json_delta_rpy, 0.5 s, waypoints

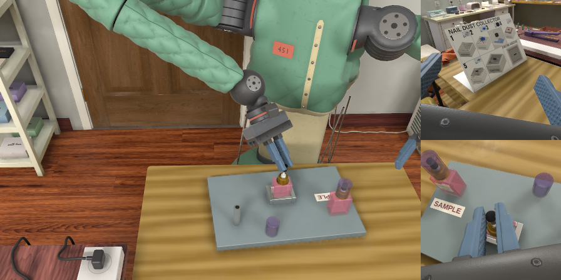R 548 53 138, 42 61 -67, 82 -57 0, 12. L 637 327 302, 92 -38 -7, -39 -88 -29, 110. Camera 1243 114 841, -69 -25 -68, -33 94 -1

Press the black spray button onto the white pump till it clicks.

{"right": {"position": {"x": -0.6, "y": -0.2, "z": -6.2}, "rotation": {"roll": 0.2, "pitch": -0.4, "yaw": 1.2}, "grip": 0.07}, "left": {"position": {"x": 0.0, "y": 0.8, "z": 0.2}, "rotation": {"roll": 0.0, "pitch": -0.1, "yaw": 0.0}}}
